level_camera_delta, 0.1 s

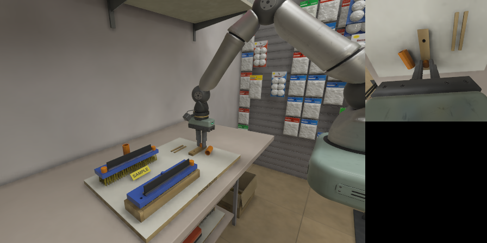R 73 318 728, 0 100 0, -76 0 65, 16. Camera 358, -1 28 96, 100 4 0

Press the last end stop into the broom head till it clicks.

R498478498500500500484
